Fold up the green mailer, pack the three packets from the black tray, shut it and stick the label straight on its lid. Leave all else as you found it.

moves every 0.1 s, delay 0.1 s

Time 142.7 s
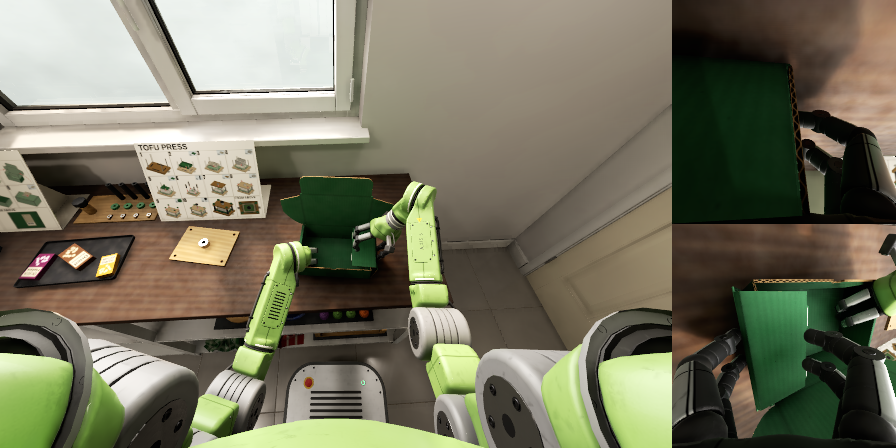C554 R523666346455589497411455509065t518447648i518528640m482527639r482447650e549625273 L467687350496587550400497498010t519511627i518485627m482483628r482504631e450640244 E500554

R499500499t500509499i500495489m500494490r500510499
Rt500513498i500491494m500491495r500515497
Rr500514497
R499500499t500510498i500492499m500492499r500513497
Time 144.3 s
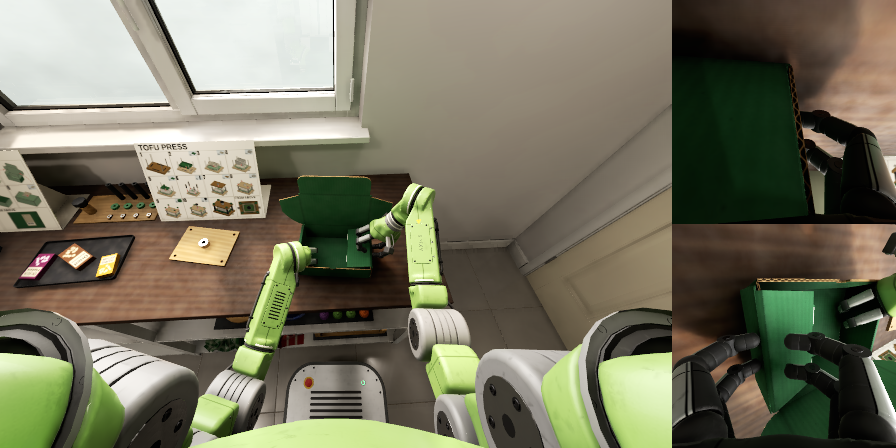C554 R523667346455589497411455509025t518468634i518508629m482508629r482465639e549625272 L467687350496587550400497498010t519511627i518485627m482483627r482504631e450640244 E500554

R500502499i500501501
R500503499
R500503499
R500504499
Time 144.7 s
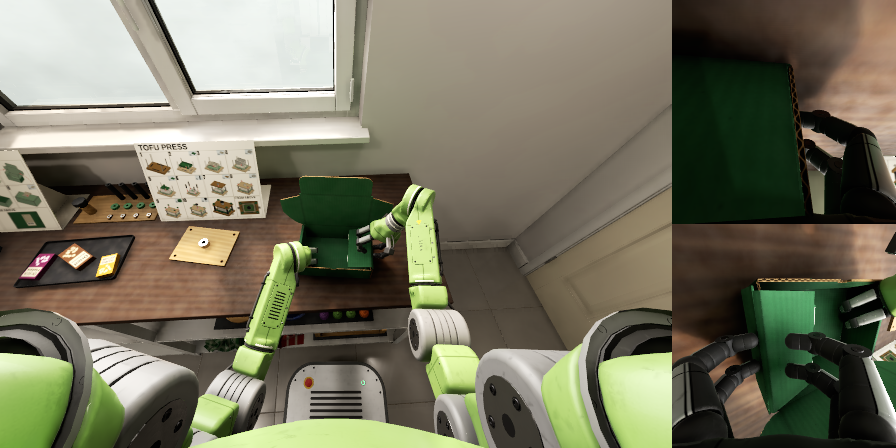C554 R523668346455589497411455509027t518467633i518509630m482508630r482464638e549626272 L467687350496587550400497498010t519511627i518485627m482483628r482504631e450640244 E500554

R499504499
R499505499
R499505499r500499500
R500506499
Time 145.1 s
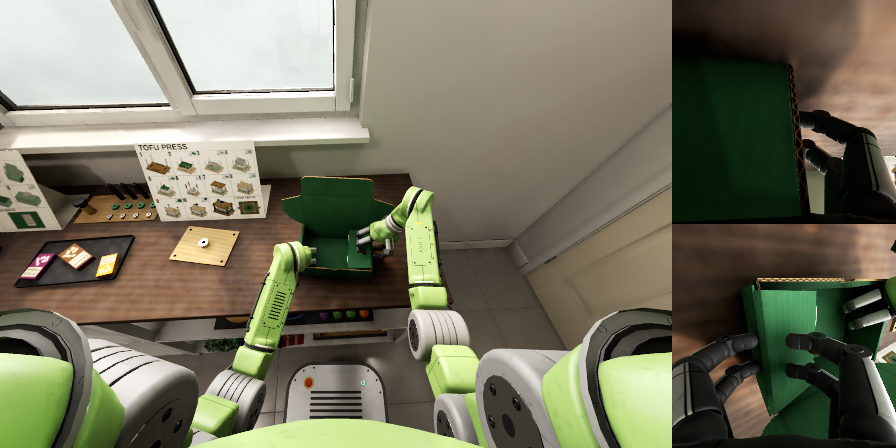C554 R523670346455589497411455508027t518467633i518509630m482508630r482464638e549626272 L467687350496587550400497498010t519511627i518485627m482483628r482504631e449640244 E500554

R500505499
R501505498
R501504498
R501504498
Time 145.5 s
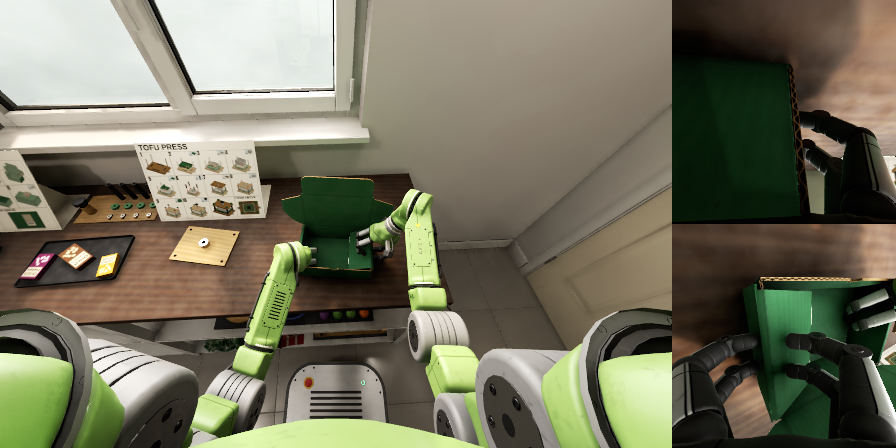C554 R523672346455589497411455508026t518467633i518509630m482509629r482463638e549627272 L467687350496587550400497498010t519511627i518485627m482483628r482504631e450640245 E500554

hold
hold
hold
hold
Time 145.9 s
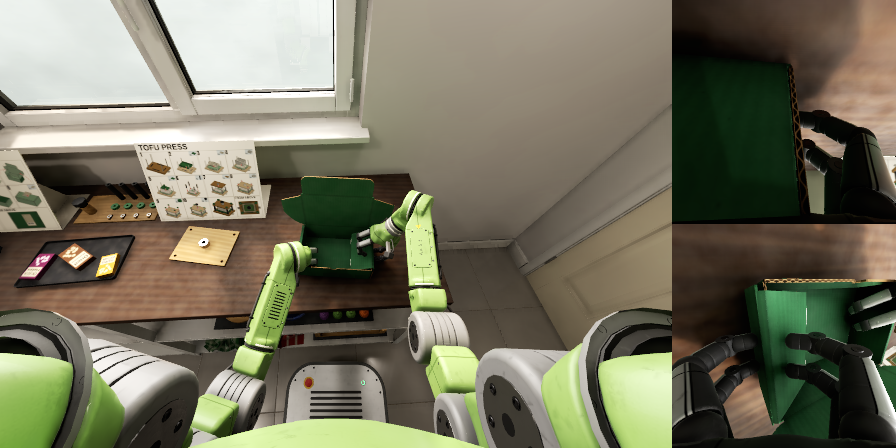C554 R524673346455589497411455508026t518467633i518509630m482509629r482463638e549627271 L467687350496587550400497498010t519511627i518485627m482483628r482504631e450640245 E500554

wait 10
R499501499
R498502499500500499500
R497502499t500499501i500501500m500501500r500499501
R497502499500500498500t500499502i500502500m500502500r500498503
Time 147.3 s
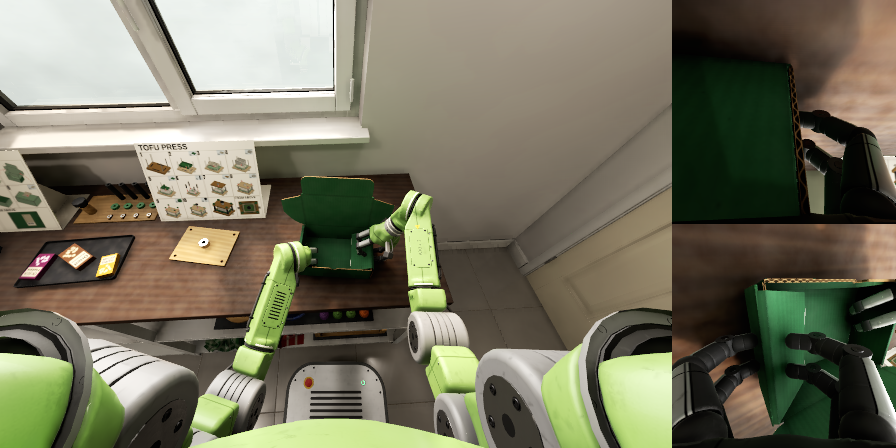C554 R523673346455589497411456508027t518467633i518509630m482509629r482463638e549627271 L467687350496587550400497498010t519511627i518485627m482483628r482504631e450640245 E500554

R497501499t500498504i500503500m500503500r500497504
R497500500500500498500t500497505i500504500m500503500r500497505
R497501499501500494500t500494507i500509500m500510500r500496505
R497503499502500490500i500513501m500517501r500499502
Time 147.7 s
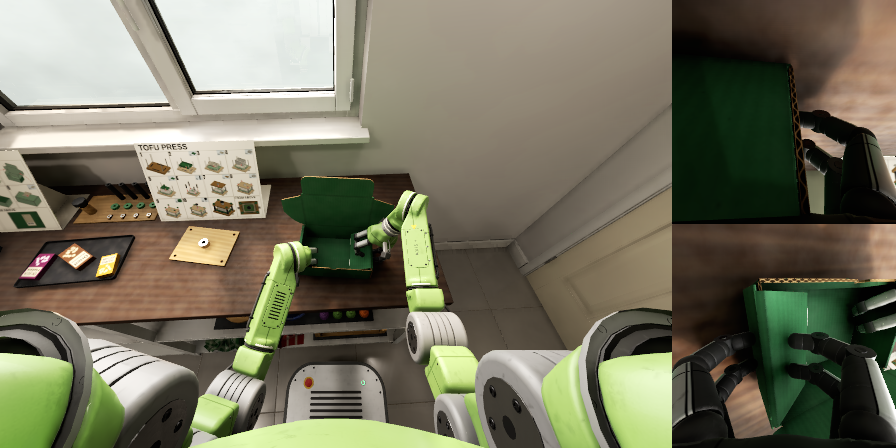C554 R522674346459591497409459508034t518463638i518513630m482512629r482459643e548627271 L467687350496587550400497498010t519511627i518485627m482483628r482504631e449640245 E500554

R498504499502500488500i500517501m500520501r500501499
R498503499502500487500t500504498i500515502m500515503
R498504499502499487500t500504497m500508502r500502498
R497505499502500488500t500503497
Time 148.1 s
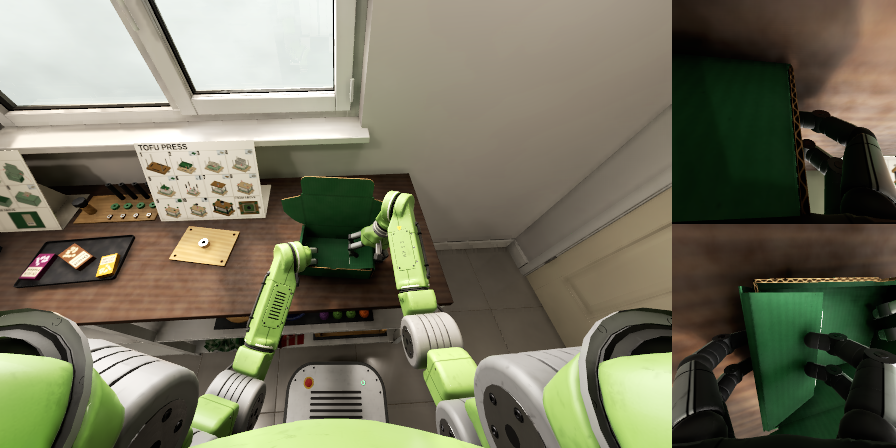C554 R522676346476597499403476507054t518460641i518530631m482531631r482459643e545627270 L467687350496587550400497498010t519511627i518485627m482483628r482504631e450640245 E500554

R497506499501500488500t500500497i500503500
R498506499501500488500t500504497i500501500r500505493
Rt500504496
R499501500500500498500t500503499i500499500r500502498
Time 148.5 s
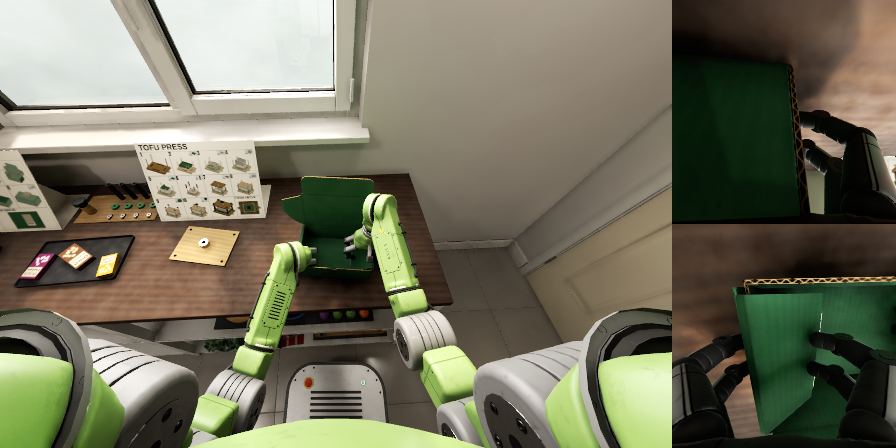C554 R522679346492600501401492506055t518462637i518533632m482533632r482462639e542627270 L467687350496587550400497498010t519511627i518485627m482483628r482504631e450640245 E500554

Rt500505499i500495499m500494498r500503503
Rt500507498i500491497m500491497r500508503
R500499499t500509498i500489497m500489497r500512501
Rt500508498m500493499r500511499
